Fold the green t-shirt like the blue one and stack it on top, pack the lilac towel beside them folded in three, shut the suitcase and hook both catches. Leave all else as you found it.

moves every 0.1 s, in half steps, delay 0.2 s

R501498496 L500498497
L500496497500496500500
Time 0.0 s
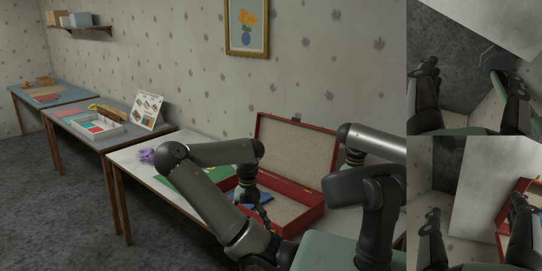C522 R624670507500600500412500547126t500425645i523574647m500574647r477574647e642598431 L531682499500600499589500454126t500576645i523426647m500426647r477426647e477595450

L503496497501492499500
L504494499501486499500
L504490499501480499500
L504488499500472500500
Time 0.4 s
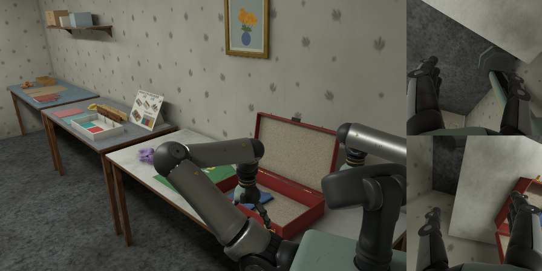C522 R624670507500600500412500547126t500425645i523574647m500574647r477574647e642598431 L532682499500600500591500459126t500576645i523426647m500426647r477426647e476595450

L506486500500466500500
L508486500500464500500
L507486498500462500500
L506486500500462500500
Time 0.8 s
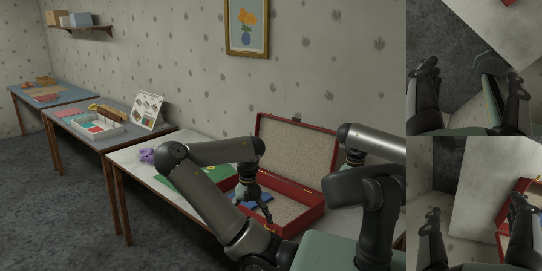C522 R624670507500600500412500547126t500425645i523574647m500574647r477574647e642598431 L533679499500600500598500482126t500576645i523426647m500426647r477426647e477595450

L506486500500462500500
L506486500500462500500e520478491
L507486498500464500500e521474487
L508484500500464500500
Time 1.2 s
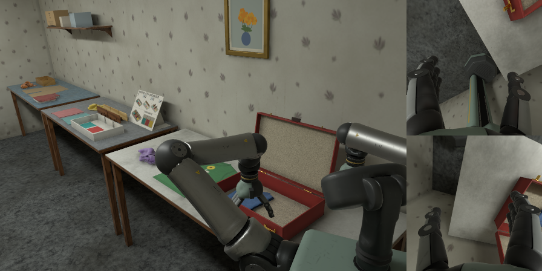C522 R624670507500600500412500547126t500425645i523574647m500574647r477574647e642598431 L534677500500600500599500511126t500576645i523426647m500426647r477426647e479592449

L508486500500462500500
L506486500500462500500
L506486500500464500500
L506486500500464500500
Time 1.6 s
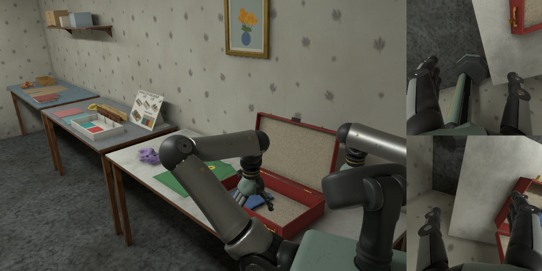C522 R624670507500600500412500547126t500425645i523574647m500574647r477574647e642598431 L535674500500600500592500538126t500576645i523426647m500426647r477426647e481590448

L507484498500462500500
L507484498500462500500
L507486498500464500500
L506488500500464500500
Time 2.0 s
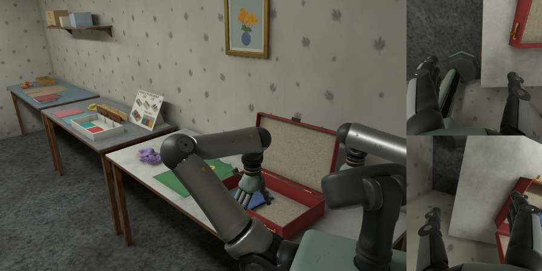C522 R624670507500600500412500547126t500425645i523574647m500574647r477574647e642598431 L536671501500600500578500563126t500576645i523426647m500426647r477426647e482589449

L506486500500462500500
L506486500500462500500
L508486500501464499500
L508486500501464499500
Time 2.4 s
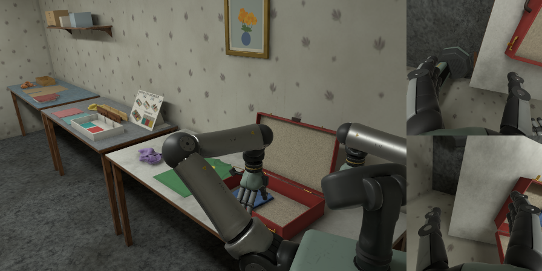C522 R624670507500600500412500547126t500425645i523574647m500574647r477574647e642598431 L538669502500600500557500582126t500576645i523426647m500426647r477426647e483589449

L506486500500462500500
L506486500500462500500
L507484498500462500500
L507486498500464500500e514490500
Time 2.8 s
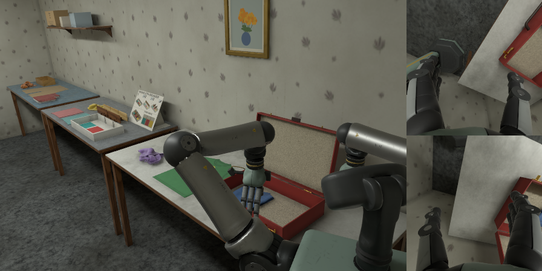C522 R624670507500600500412500547126t500425645i523574647m500574647r477574647e642598431 L539666502500600500532500595126t500576645i523426647m500426647r477426647e484588449

L506486500500464500500e520482491
L506486500499462499500e517486494
L507484498499462499500
L506486500500462500500
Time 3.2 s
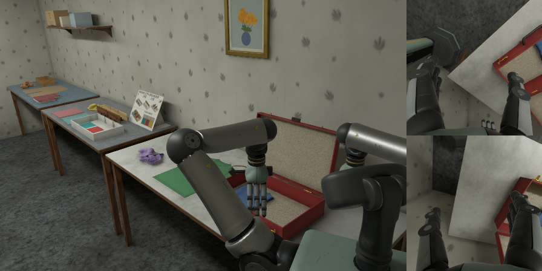C522 R624670507500600500412500547126t500425645i523574647m500574647r477574647e642598431 L540663503500600500504500600126t500576645i523426647m500426647r477426647e487585448

L507486501500464500500
L508486500500464500500
L507486498500462500500
L506486500500462500500
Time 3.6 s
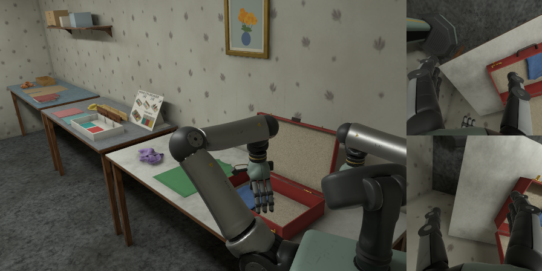C522 R624670507500600500412500547126t500425645i523574647m500574647r477574647e642598431 L541661504500600500479500598126t500576645i523426647m500426647r477426647e488585448

L506486500500462500500
L507486498500464500500
L507486498500464500500
L507486498500462500500e517486491
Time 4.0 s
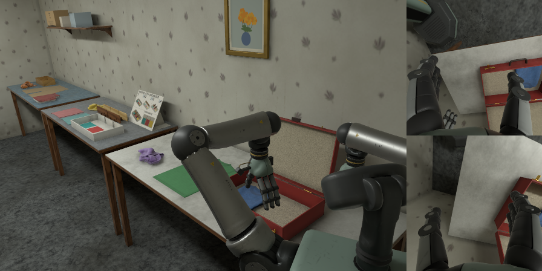C522 R624670507500600500412500547126t500425645i523574647m500574647r477574647e642598431 L543658504500600500449500586126t500576645i523426647m500426647r477426647e490584449

L506486500500462500500e518484490
L506484500500464500500
L507486498500464500500
R500500497 L506488500500466500500
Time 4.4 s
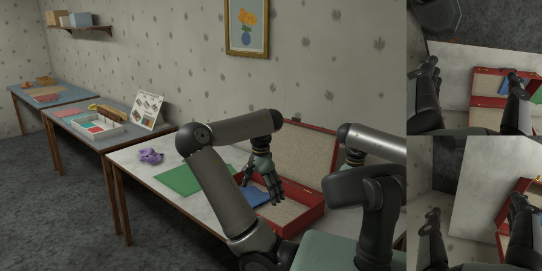C522 R624670506500600500412500547126t500425645i523574647m500574647r477574647e642598431 L544655505500600500427500569126t500576645i523426647m500426647r477426647e493582448

L506488500500470500500
L504490499500478500500
L503492497500484500500
L503494497500490500500
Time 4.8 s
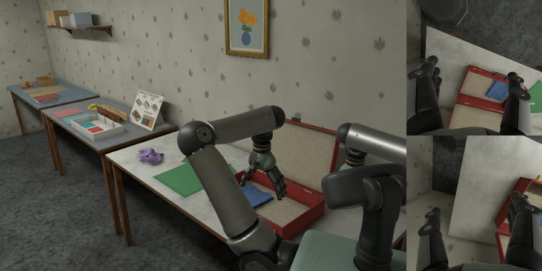C522 R624671507500600500412500547126t500425645i523574647m500574647r477574647e642598431 L545653505500600500414500551126t500576645i523426647m500426647r477426647e494581448

hold
hold
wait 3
L501498493
hold
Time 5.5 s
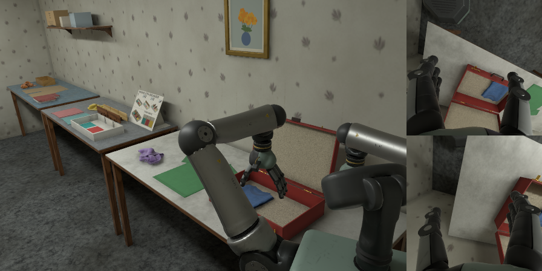C522 R624670507500600500412500547126t500425645i523574647m500574647r477574647e642598431 L545652505500600500412500547126t500576645i523426647m500426647r477426647e495581448

hold
hold
B500503498
B499509494
B497518489
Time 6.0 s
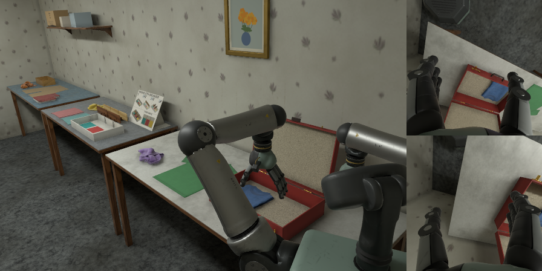C522 R624670507500600500412500547126t500425645i523574647m500574647r477574647e641598431 L545652505500600500412500547126t500576645i523426647m500426647r477426647e494581448

B496528484
B496537478
B495545473
B494550470
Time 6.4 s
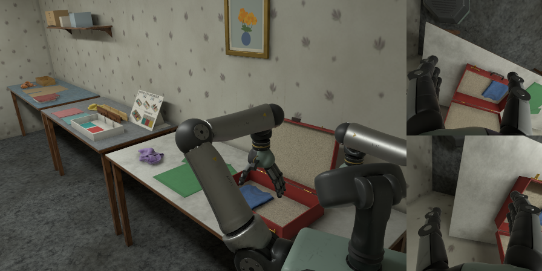C522 R621670508500600500413500550126t500425645i523574647m500574647r477574647e633598432 L542652509500600500414500550126t500576645i523426647m500426647r477426647e487581456

B494556466
B494559464
B494561463
B493562463
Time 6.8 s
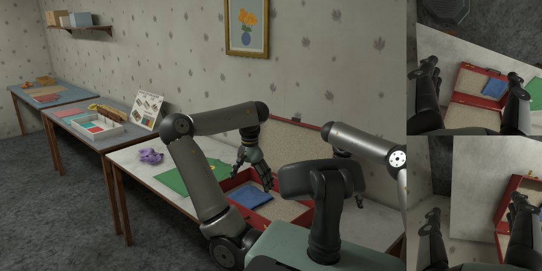C522 R612670512500600500419500558126t500425645i523574647m500574647r477574647e617598435 L534652521500600500419500558126t500576645i523426647m500426647r477426647e474581474

B493562463
B494559464
B494556465
B494552468
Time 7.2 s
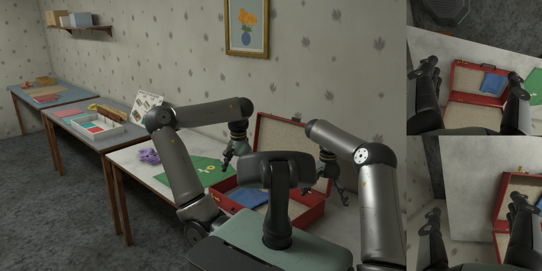C522 R602670518500600500426500567126t500425645i523574647m500574647r477574647e599598441 L525653536500600500426500567126t500576645i523426647m500426647r477426647e461581496

B495547472
B496539477
B496531481
B497522486
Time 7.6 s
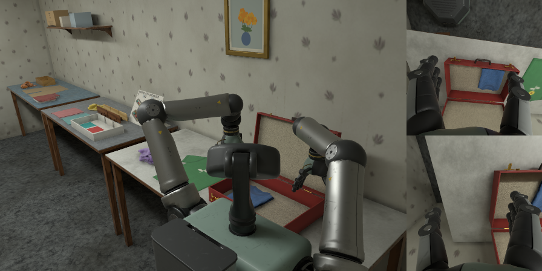C522 R595670524500600500432500573126t500425645i523574647m500574647r477574647e586598447 L520653548500600500432500574126t500576645i523426647m500426647r477426647e453581513

B498513492
hold
B500503500
B501507500
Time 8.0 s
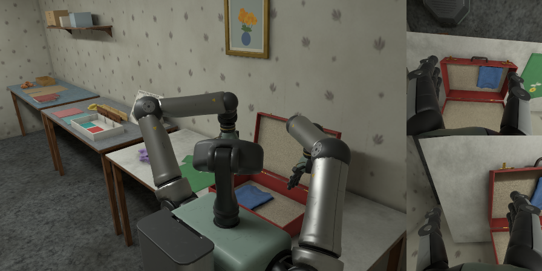C522 R592670526500600499435500576126t500425645i523574647m500574647r477574647e582598449 L518653553500600500435500576126t500576645i523426647m500426647r477426647e451581519

B501512499
B501516500
B502521500
B502525500
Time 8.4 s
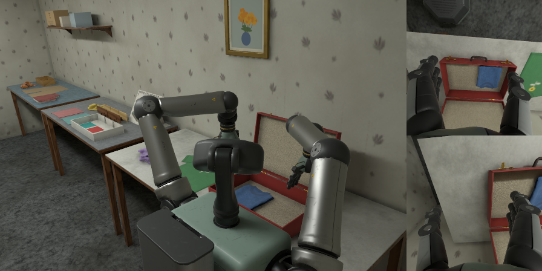C522 R591670528500600500435500576126t500425645i523574647m500574647r477574647e578598453 L517652556500600500435500576126t500576645i523426647m500426647r477426647e448581523

B502529499
B503533499
B503537499
B503541500
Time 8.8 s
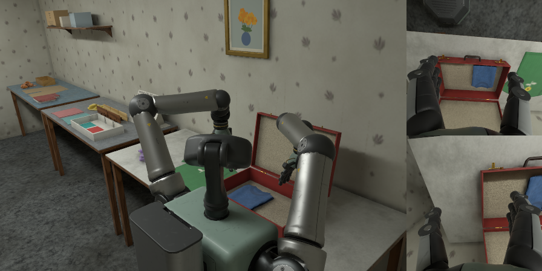C522 R585671536500600500435500576126t500425645i523574647m500574647r477574647e573598460 L511652564500600500435500576126t500576645i523426647m500426647r477426647e443581530

B504544500
B504547500
B504551499
B504553499
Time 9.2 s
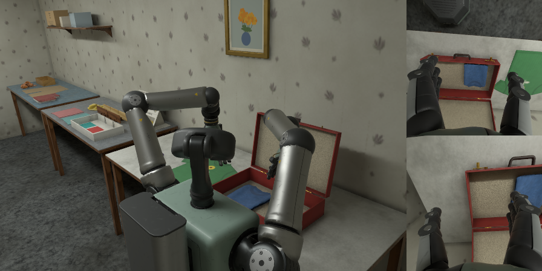C522 R573670553500600500435500576126t500425645i523574647m500574647r477574647e560598478 L500652580500600500435500576126t500576645i523426647m500426647r477426647e430581549

B505556499
B505559499
B505561499
B505562499
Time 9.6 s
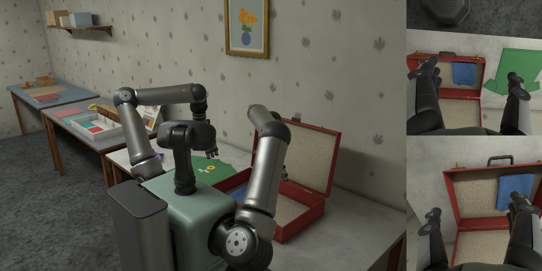C522 R560670571500600500435500576126t500425645i523574647m500574647r477574647e546598498 L486652599500600500435500576126t500576645i523426647m500426647r477426647e416581569

B505564499
B505565499
B505567500
B505567500
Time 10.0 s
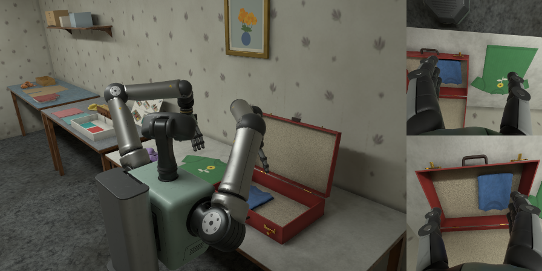C522 R546671591500600499435500576126t500425645i523574647m500574647r477574647e534598514 L473653619500600500436500577126t500576645i523426647m500426647r477426647e404581585

B506568499
B506569499
B506568499
B505568499
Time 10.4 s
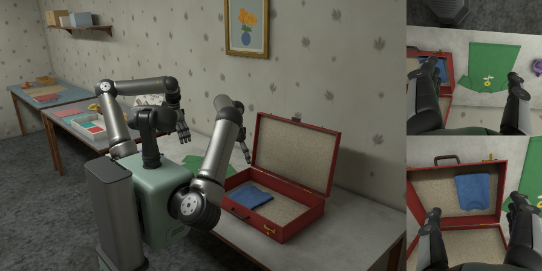C522 R527670618500600500436500577126t500425645i523574647m500574647r477574647e513598544 L454652646500600500436500577126t500576645i523426647m500426647r477426647e383581615

B505566499
B505566499
B506564499
L500498497 B505563499
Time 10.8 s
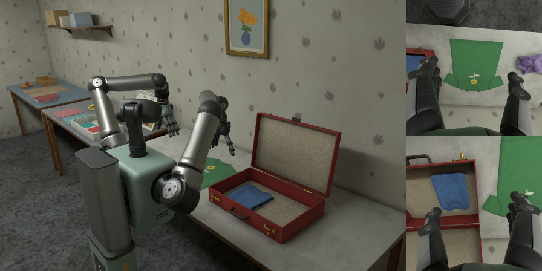C522 R510670642500600500436500577126t500425645i523574647m500574647r477574647e496598567 L437652670500600500436500577126t500576645i523426647m500426647r477426647e366581640

B505562499
B505559499
B505557500
B504553500
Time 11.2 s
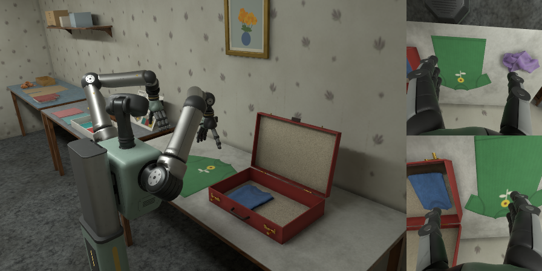C522 R495671664500600499436500577126t500425645i523574647m500574647r477574647e481598590 L422652692500600500436500577126t500576645i523426647m500426647r477426647e351581662

B504550499
B504547499
B503544499
B503541499
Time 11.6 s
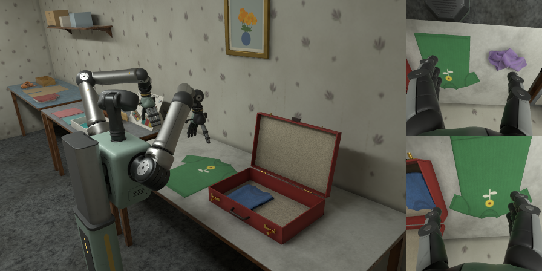C522 R482670683500600499436500577126t500425645i523574647m500574647r477574647e468598608 L409652711500600500436500577126t500576645i523426647m500426647r477426647e339581680

B503537500
B503534500
B502530500
B502526499
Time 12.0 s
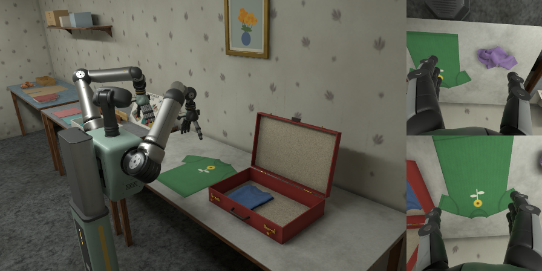C522 R472670697500600499436500577126t500425645i523574647m500574647r477574647e459598621 L399652725500600500437500577126t500576645i523426647m500426647r477426647e329581694

B502522499
B502517500
B501512500
B501508500
